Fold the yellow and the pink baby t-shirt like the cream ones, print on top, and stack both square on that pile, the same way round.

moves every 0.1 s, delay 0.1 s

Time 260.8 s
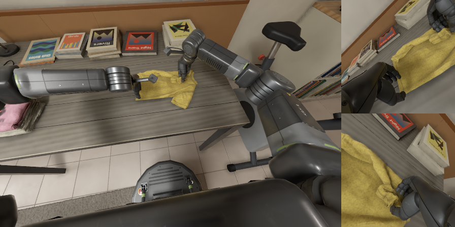C562 R517617372503597475487525596041t515518624i521575625m504574625r487574622l472576609e578569306 L461613341500600501514501401038t515479624i521427626m504427625r488426622l473424609e391545281 E491552

R500495493507500501500l500501500
R500492493507500501500
R500490492508500501500e512499495
R500488490508500501500
R500486487507499501500
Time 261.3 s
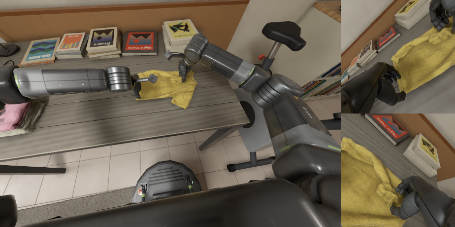C562 R517614369502599488486512598040t515519624i521574626m504574625r487575622l472577609e584568303 L460613341500600501514501401038t515479624i521427626m504427625r488426622l473424609e391545281 E491552

R501486482506499501500
R502488479505500500500
R501493484
R500497492501500500500
hold
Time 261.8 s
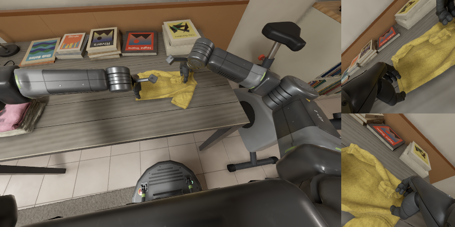C562 R518608363501600497486503599040t515519624i521574626m504574625r487575622l472577609e589568301 L460613341500600501514501401038t515479624i521427626m504427625r488426622l473424609e391545281 E491552

hold
hold
R498500494
R498500489
R499501483501500500500
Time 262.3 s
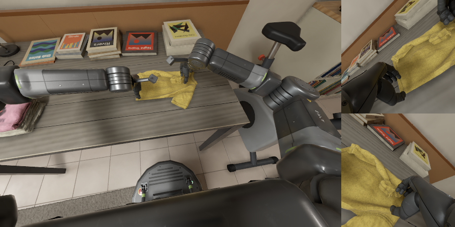C562 R518608361501600497486503599040t515519624i521574626m504574625r487575622l472577609e590568300 L460613341500600501514501401038t515479624i521427626m504427625r488426622l473424609e391545281 E491552

R499501479 L499501498
R499500475502500500500 L499501497
R499500473
R498501472501500500500 L499502498
R498501472e511500493 L499502498
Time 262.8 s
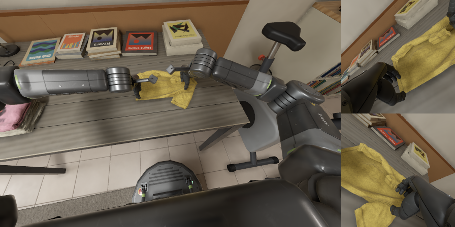C562 R518608350500600500486500599040t515519624i521574626m504574625r487575622l472577609e594570297 L460613341500600501514501401038t515479624i521427626m504427625r488426622l473424609e391545281 E491552

R498502472e511501493 L499502498
R498504471500500500500e510503492 L499502497
R497507470 L499503497
R497509471 L499504497
R497513476 L499506498
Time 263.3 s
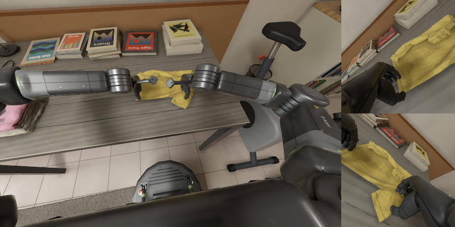C562 R517611336500600501486499599040t515519624i521574626m504574625r487575622l472577609e596572295 L461614340500600501514501401038t515479624i521427626m504427625r488426622l473424609e391546281 E491552

R498515482 L499508498
R498518489 L499512499
R498519493 L499514499
R498518496 L499514498
R499514497 L499511498
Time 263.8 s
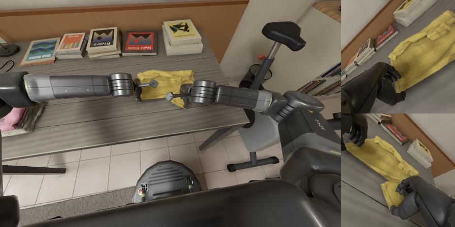C562 R517619331500600500486500599040t515519624i521574626m504574625r487575622l472577609e597576293 L461620340500600500514501401038t515479624i521427626m504427625r488426622l473424609e391549282 E491552

R499508498 L499507498
L499503499
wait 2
Ri500500499 Li500499500
Rt500503500i500496499m500498500r500497500l500497500 Lt500498500i500503500m500502500r500504500l500503500
R498501500t500505500i500495500m500496500r500495500l500495500 L499502500t500495500i500505500m500504500r500506500l500505500
R498501501r500495500l500495500 L499502501i500505500m500504500r500506500l500505500
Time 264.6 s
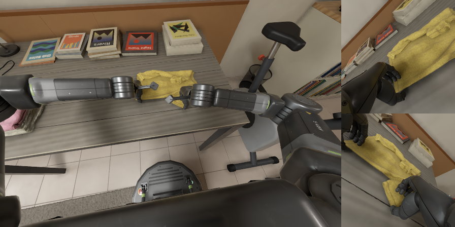C562 R517621331500600500486500599038t515520624i521573625m504573625r487573622l472575609e597577292 L461621340500600501514501401035t515478624i521428625m504428625r488429622l473426609e391550282 E491552

R498501502t500504500i500496500m500496500r500495500l500495500 L498502501t500496500i500506500m500504500r500506500l500505500
R498501502t500504500i500495500m500496500r500495500l500495500 L498502501t500496500i500505500m500504500r500506500l500505500
R498501502t500504500i500495500m500496501r500495500l500495500 L498502502t500496500i500505500m500504500r500506500l500505500
R498501502t500504500i500496500m500496501r500495500l500495500 L498502502t500496500i500506500m500504500r500506500l500505500
R498501502t500504500i500495500m500496500r500495500l500495500 L498502501t500496500i500505500m500504500r500506500l500505500
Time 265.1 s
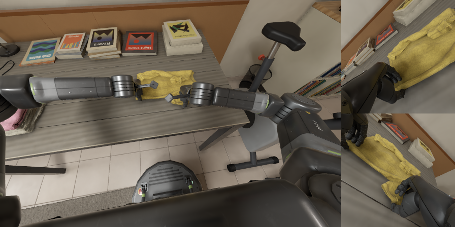C562 R517621333500600500486500599024t515527624i521565625m504567625r487565622l472567609e596577293 L460621342500600501514501401021t515472624i521436625m504435625r488438622l472434609e392550282 E491552

R498501502t500504500i500495500m500495500r500494500l500495500 L498502501t500496500i500505500m500504501r500506499l500505500
R498501502t500504500i500495500m500495500r500494500l501495500 L498502502t500496500i500506500m500504501r500506499l500505500
R498501502t500504500i500495500m500496500r500494500l501494500 L498502502t500495500i500506500m500504500r500506500l500505500
R498501502t499505500i500495500m500495500r500494500l500495500 L499502501t500495500i500506500m500505500l500505500
R498501502t499505500i500495500m500496500r500494500l500495500 L499502501t500495500i500506500m500505500r500505500l500505500
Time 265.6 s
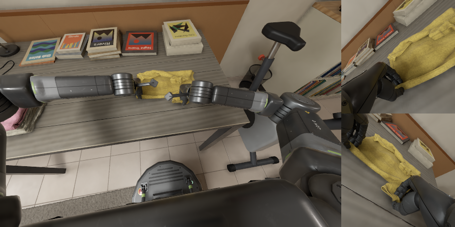C562 R516621335500600500486500599011t516532624i521558625m504559625r487556622l473559609e596577293 L460621344500600501514501401008t515466625i521444626m504442625r488447622l472442609e392550283 E491552

R498501502t500505500i500495500m500496500r500494500l500495500 L499502501t500495500i500507499m500505500r500505500l500505500
R499501502t500505500i500495500m500496500r500494500l500495500 L498503501t500494500i500507498m500505500l500505500
R499501501t500506500i500495500m500496501r500495499l500494500 Lt500493499m500505500l500505500
Rt500507499i500494499m500496500 L499502499t500496499m500505500
Rt500508499m500495499 Lt500497499i500501500m500505500
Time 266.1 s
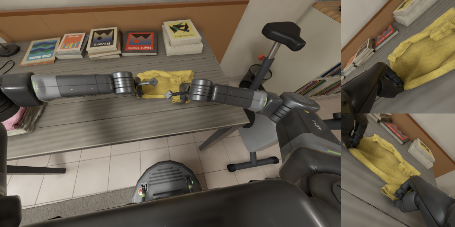C562 R516621336500600500486500599002t515536626i521552626m504553626r487548622l472551610e596577294 L460621345500600501514501401000t515463626i522450626m504449626r488453622l472450609e392550283 E491552

R499502499t500504498m500494499 Lt502482494i499508497m500503498
Rt500506499i500497499m500497500 Lt504469487i498515494m500506496
Rt502519493i499489496m500497498 Lt505459479i497521490m501508494
Rt503533486i498483493m500494496
Rt505542478i497477489m501491494
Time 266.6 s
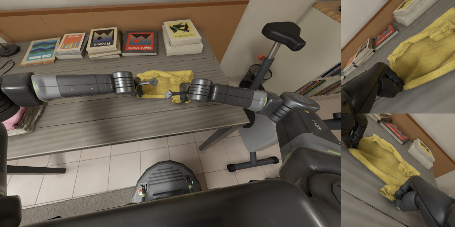C562 R516621336500600500486500599000t515537626i521551626m504550625r487547621l472549609e596577293 L460621345500600501514501401000t514460625i521450626m504450625r488453622l472451609e393550283 E491552

hold
hold
Rm499491495
hold
hold
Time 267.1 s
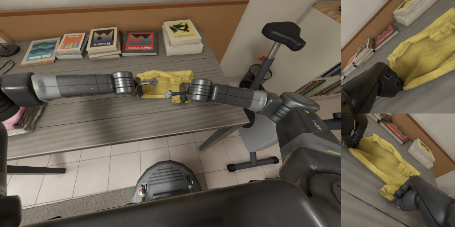C562 R516621336500600500486500599000t515539625i522551626m505550625r487547621l472549609e596577293 L460621345500600501514501401000t514460625i522450626m505449625r488453622l472451609e393550283 E491552

hold
hold
R499498499 L498501499499500500500
R500494500499500499500 L498500499e512498508
R500489502498500499500 L499498499498500500500
R500485503498500500500 L499496498498500499500
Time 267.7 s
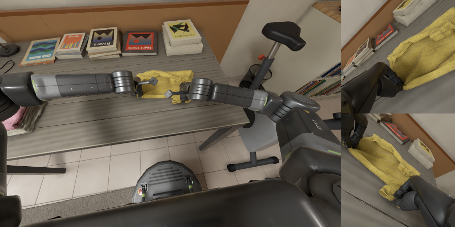C562 R517619336500600499486501599000t515539625i522551626m503549625r487547621l472549609e595576294 L460621345500600500514500401000t514460625i522450626m505449625r488453622l472451609e393549283 E491552

R500484504497500500500 L499495499497500499500
R501483506496500499500e504487503 L498495499496500499500
R501483509496500499500 L499495500495500500500
R501484511495500499500 L499495501495500500500
R501486513495500499500 L499495502494500499500
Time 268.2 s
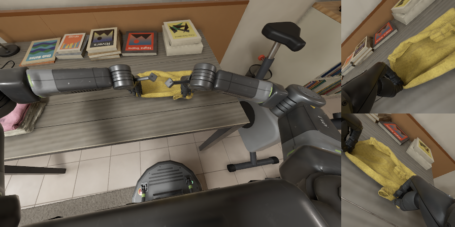C562 R518611340501600493486507599000t515539625i522551626m503549625r487547621l472549609e595570297 L460618345501600493514493401000t514460625i522450626m505449625r488453622l472451609e393547283 E491552

R501487515494500499500 L498495503494500499500
R500490517494500499500 L497496504493500499500
R500493518494500499500 L497497504493500499500
R500496519495500499500 L498498504493500499500
R499498519495500499500 L499498505493500499500
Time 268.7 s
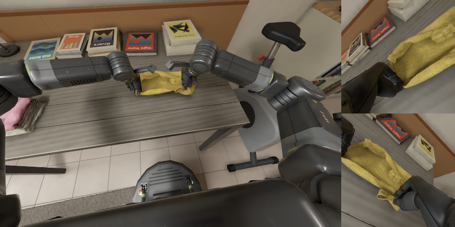C562 R518606348502599483486517598000t515539625i522552626m503549625r487547621l472549609e591567300 L459616347503598481514481403000t514459625i522450626m505449625r488453622l472451609e395546284 E491552

R499499519494500499500 L498498505492500499500
R499499519494500499500 L497499505492500498500
R499500519494500499500 L498500506492500498500
R498501519494500499500 L498500506492500499500
R498504519495500499500 L498501506492500499500e526503514
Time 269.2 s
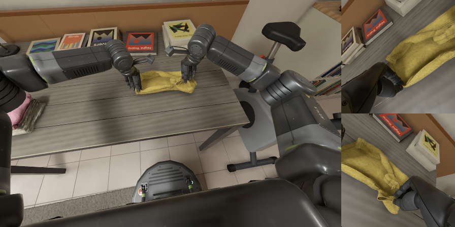C562 R519605358504596473486528595000t515539625i522552626m503549625r487547621l472549609e584565305 L459615350505595468513467406000t514459625i522450626m505449625r488453622l472451609e400546287 E491552

R498507518495500499500 L498502506493500499500
R498510517495500499500 L497503506493500499500
R497512515495500499500 L497504505493500499500
R497513512496500499500 L497505505494500499500
R497513509496500499500 L498505504495500499500
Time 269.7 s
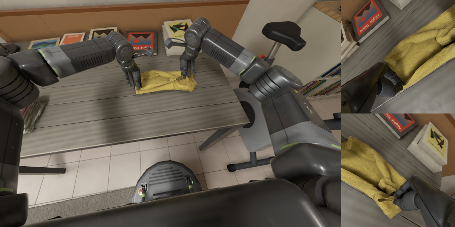C562 R518609367505593464487536592000t515539625i522552626m503549625r487547621l472549609e577564307 L459616353506590457513456411000t514459625i522450626m505449625r488453622l472451609e404547289 E491552

R498511505 L499505502496500499500
R499509502498500500500 L499505501497500500500
R499505500
hold
hold
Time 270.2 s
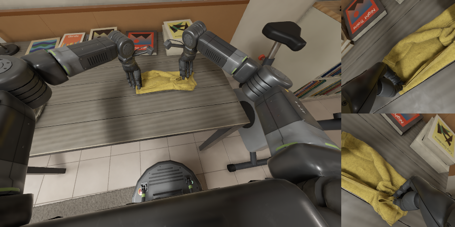C562 R518614370506591460487541590000t515539625i522552626m503549625r487547621l472549609e572565308 L459618355507587451512450414000t514459625i522450626m505449625r488453622l472451609e408549291 E491552

hold
hold
R499500500 L498500499
R498500502 L498500500
R497500504501500500500 L498501501
R496500505502500500500 L498501501
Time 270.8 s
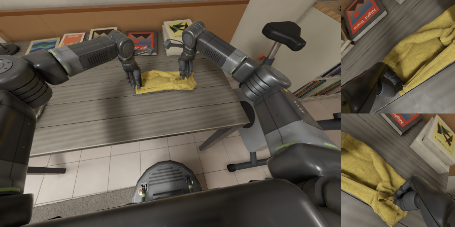C562 R517614371506591460487540591000t515539625i522552626m503549625r487547621l472549609e571565309 L458618356507587451512450414000t514459625i522450626m505449625r488453622l472451609e409549291 E491552

R495500507503500500500e491497502 L498501502
R495501507504500500500 L497501502
R496502507505500501500 L497502502
R496504505505500501500 L497502502
R497503503505500501500 L498502501
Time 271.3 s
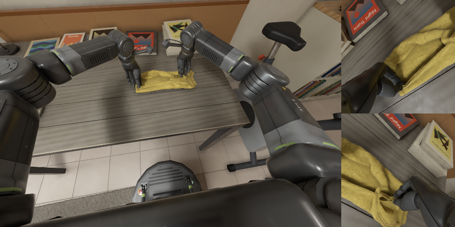C562 R515615376505594466487534593000t515539625i522552626m503549625r487547621l472549609e569564309 L458618358507587451512450414000t514459625i522450626m505449625r488453622l472451609e411550292 E491552

R497503501504500500500 L498502499
R499502500
L499501498
hold
hold
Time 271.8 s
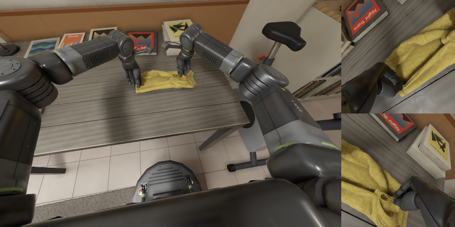C562 R515616377505595470487531594000t515539625i522552626m503549625r487547621l472549609e570565309 L458619358507587451512450414000t514459625i522450626m505449625r488453622l472451609e411550292 E491552

hold
R499500498502500501500t504535482i497480490m501494496r500502501l500501500 L498500498504500500500t505467483i497518492m499508496r499498500l500499500
R499500499504500501500t502517492i498494496m501504499r500509501l499509501 L498499499508500501500t503485493i499502499m499498499r499493500l499493501
R499500500507500501500t501495498i499510500m501514500r500516501l499515501 L498498500512500502500t501506499i499489500m499488500r500483500l499483501
R498499501509500501500t500486500i500514500m501515501r500517500l501515500 L498498500514500502500t501514500i500484501m500485500r500482500l500482500
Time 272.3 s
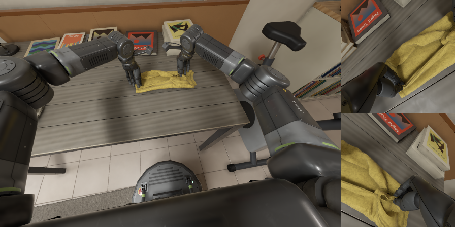C562 R515616378504597474486526596000t514541623i521556626m504555624r487555622l471557610e572566308 L457618359506591459513459410000t513459624i522447626m504445625r487446622l471443610e408549291 E491552

R499500503510500501500t501483501i500514499m500515501l501511499 L498499501515500502500t502517500i499483499m500485500
R498500505510500501500t500488501i500508499m500507501r500507499l501506499 L498499503515500502500t501512501i500489499m500493501r500494500l501494499e504498502
R498501506510500501500t500496500i500502499m500502500l500504499 L499500504514500502500t500504500i499497499
R498501508510500502500 L499500506513500502500
R498501509509500502500t500501500 L498500506511500501500t500499500i500501500
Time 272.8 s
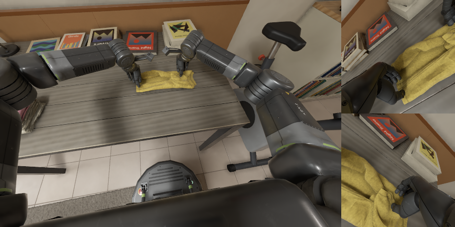C562 R514616382501600491486509599028t515525624i521568625m504568625r487568621l472569609e575568307 L457618363502598483514482402027t515474624i521432625m504432626r487433622l472430609e402547288 E491552

R497500510507500501500 L497500507510500501500
R496499510506500500500 L497500507509500501500
R496499511504500500500 L498500508508500501500
R497497511 L498497507507500501500
R498493510 L498494506505500501500
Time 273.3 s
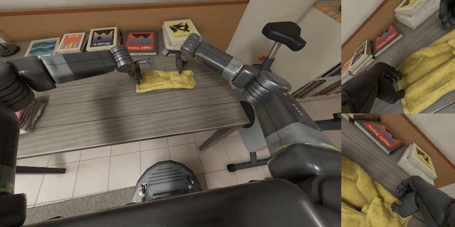C562 R513616389500600500486500599027t515526624i521568625m504568625r487568621l472569609e573569307 L456618368501600497514497401027t515474624i521433625m504432626r487432622l472430609e401547288 E491552

R497489506 L498490504503500501500
R498485503 L498486503
R499481500 L499481500e514493507
R500480498 L499479498e514490507
R499486497 L499486498
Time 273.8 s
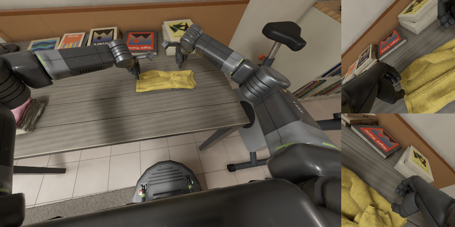C562 R513608391500600500486500599027t515526624i521568625m504568625r487568621l472569609e571565308 L456610370500600500514500401027t515474624i521433625m504432626r487432622l472430609e401543287 E491552

L498495498
hold
hold
hold
L499500497
R499499496 L499500496 B502500500
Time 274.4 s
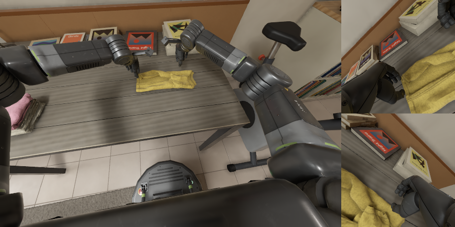C562 R513607391500600500486500599027t515526624i521568625m504568625r487568621l472569609e571564309 L456609370500600500514500401027t515474624i521433625m504432626r487432622l472430609e401542287 E491552

R499500493 L499500494 B504500499
R498500491 L498501492500499500500 B507500499
R498501490 L498501489 B509500498
R498500488500499500500 L498501487 B511500498
R498500486 L498501485 B512500498
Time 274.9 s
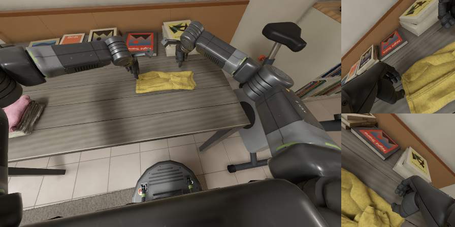C562 R513607389500600500486500599027t515526624i521568625m504568625r487568621l472569609e573565308 L456608368500600500515500401027t515474624i521433625m504432626r487432622l472430609e399542287 E491552

R497500484500499500500e506501498 L498501483 B513500498
R497499483 L497500482500499499500 B514499497
R497499483 L498500481 B516499497
R498500482500499500500 L498501481500499500500 B516500497
R498501482 L498501481 B516500497
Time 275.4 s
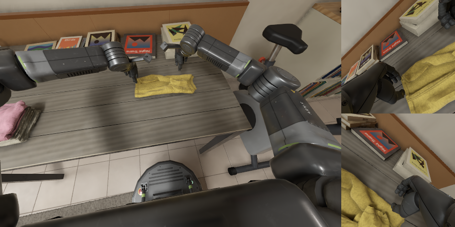C562 R512607381500600501485499599027t515526624i521568625m504568625r487568621l472569609e578565308 L455608359500600500515500401027t515474624i521433625m504432626r487432622l472430609e394542284 E491552

R497500481 L497501481 B516500497
R497500482 L498500481500499500500 B516500498
R498501483499499500500 L498501481e506499504 B515500498
R497501484 L497501483 B514500497
R497499485 L498500485 B513500497
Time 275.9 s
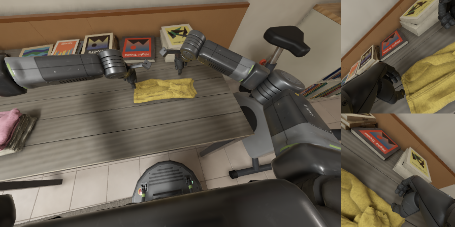C562 R511607373500600500484500599027t515526624i521568625m504568625r487568621l472569609e581567305 L454609350500600500517500401027t515474624i521433625m504432626r487432622l472430609e390541281 E491552

R498500487 L499500486 B511500498
R498500489 L498500488500499500500 B509499499
R499500491500499500500 L498500490 B507499499
R499499493 L499500493 B505500499
R499500495 L499501495 B503500499
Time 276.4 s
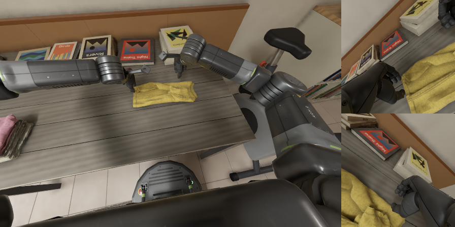C562 R511607368500600500483500599027t515526624i521568625m504568625r487568621l472569609e583567304 L454608345500600500518500402027t515474624i521433625m504432626r487432622l472430609e388541279 E491552

hold
hold
hold
R499499498500499500500t500496500i500504500m500504500r500504500l500504500 L499500497500503500500t500504500i500496500m500496500r500496500l501496500
R497499498500497500500 L499499496500506500500
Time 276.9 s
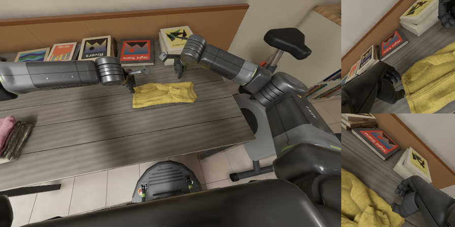C562 R510607368500600500483500598027t515526624i521568625m504568625r487568621l472570609e583568304 L454609345500600500517500402027t515474624i521432625m504432626r487432622l472430609e388541279 E491552

R496498498500494500500 L498498494500509500500
R494498498500492500500 L498497493500512500500l500499500
R492497497500491500500 L498497492500515500500
R490497496500490500500 L498497491500516500500
R489497496500489500500 L498497491500516500500
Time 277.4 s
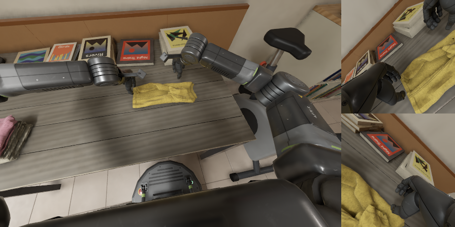C562 R508606367500600500471500596034t515522624i521572625m504571625r487572621l472573609e583567304 L454607342500600500497500400034t515478624i521429625m504428626r487429622l473427609e383540274 E491552

R489498496501488499500 L498498491500517499500e501496500
R487498495500488500500 L499498491500517499500e502496501
R487498495500487500500 L499498491500516500500
R486498495500487500500 L499499492500516500500
R486499495500487500500 L499500492500516500500
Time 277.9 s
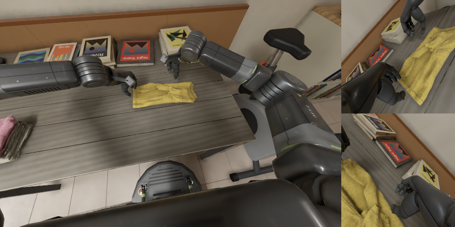C562 R503605366500600500454500589034t515522624i521572625m504571625r487572621l472573609e582567305 L454606339500600500472500404034t515478624i521429625m504428626r487429622l473427609e379539270 E491552

R485500495500486500500 L500501492500516500500
R484500495500485500500 L500501492500516500500
R483500493500485499500 L500501492500516499500
R481500493499485499500 L500501492501517499500
R480500492499484499500 L501501492501517499500
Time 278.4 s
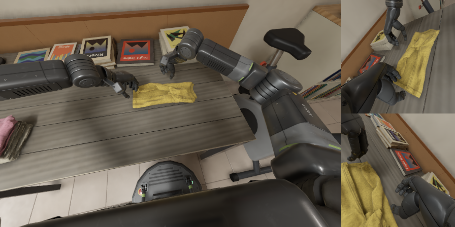C562 R496605364500600500433500575034t515522624i521572625m504571625r487572621l472573609e579566306 L454606336500600500446500416034t515478624i521429625m504428626r487429622l473427609e376539266 E491552

R478500492499483499500 L501501492501517499500
R478500492500482499500 L501501493501516499500
R477500491499482499500 L501502493501515499500e508503511
R476500491499483499500e481500505 L501502493501515499500
R475501491499483499500e478499505 L501502494501515499500
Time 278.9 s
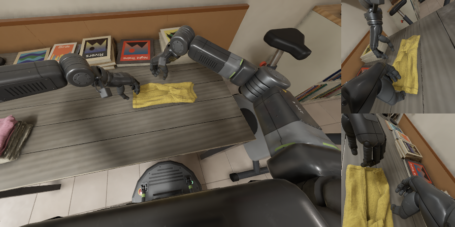C562 R485604361503600499413503549034t515522624i521572625m504571625r487572621l472573609e569566310 L455606332502600502423503436034t515478624i521429625m504428626r487429622l473427609e375540264 E491552

R474501491500483499500 L501502494500515499500
R472501490500482499500 L501502494500515499500
R471503490500482499500 L502503494501515499500
R469505489500481499500 L502504495501514499500
R468508489500482499500 L502506496501513499500
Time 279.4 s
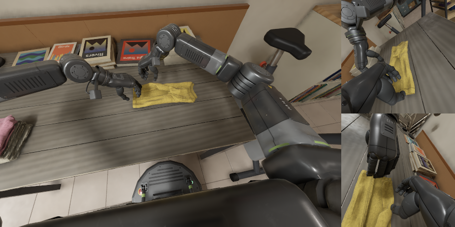C562 R473605358505600499403505524034t515522624i521572625m504571625r487572621l472573609e558565311 L457607330504600502411504455034t515478624i521429625m504428626r487429622l473427609e375544265 E491552

R469509489500484500500 L501507497500510499500
R473512490500489500500 L501509497500506500500
R477513491500492500500 L500511498
R483514492500495500500 L500512498
R489512494500497500500 L500511499500500500500
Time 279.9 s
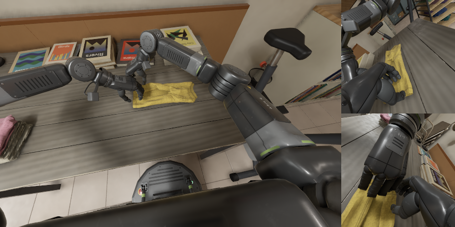C562 R458611353505600500400505498034t515522624i521572625m504571625r487572621l472573609e541567310 L458611329505600502405505469034t515478624i521429625m504428626r487429622l473427609e376549266 E491552

R495508496 L500507499
hold
hold
R500500498
hold
R499501498 L498502498
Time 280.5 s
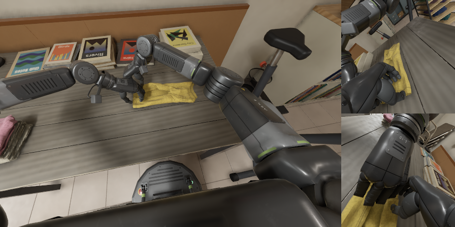C562 R456613353505600500400505497034t515522624i521572625m504571625r487572621l472573609e539568310 L458613329505600501405505469034t515478624i521429625m504428626r487429622l473427609e376549267 E491552

R499503498 L498503498
R499505498 L499506498
R500507498 L499508499
R499509498 L499510499e511504513
R499511498 L499511499
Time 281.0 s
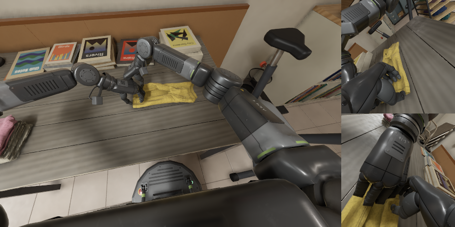C562 R456616353505600500400505497034t515522624i521572625m504571625r487572621l472573609e539569310 L458616329505600501405505469034t515478624i521429625m504428626r487429622l473427609e377551267 E491552

R498511497 L499511498
R499510497 L499511498
R499508498 L499509498
R499506498 L499507498
R499504498 L499505498
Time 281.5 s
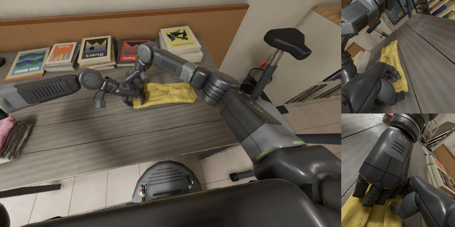C562 R455620353505600500400505497034t515522624i521572625m504571625r487572621l472573609e538571309 L458621329505600501405505469034t515478624i521429625m504428626r487429622l473427609e377552267 E491552

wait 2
Rm500502501
Lr500499500
Rm499502502
Rm499503502 Lm501500499
hold
R501503498 Lr501500499
Rm500504502
Lt500501501m500500501
hold
Rm500504502 Lm499500501r499500501
Rm500505502
hold
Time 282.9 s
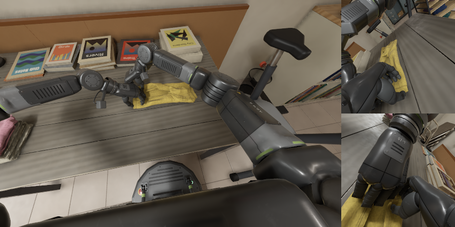C562 R455620353504600500400504497034t515522624i521572625m504570625r487572621l472573609e538572309 L458621330505600502405505469034t515478625i521429625m504429626r487428622l473427609e377553268 E491552

L498502499
hold
Rm500505502 Lt501501500
R500503498
Rm500506502 Li500501501
hold
Lt500501499r501500500
hold
Lm500500499
Li500500499
R501503497t500505500i500496500m500497501r500496500l500495500 L499502499t500497500i500509499m500505500r499505500l500505500
R502503498m500496500 L501502499i500508500m500504501
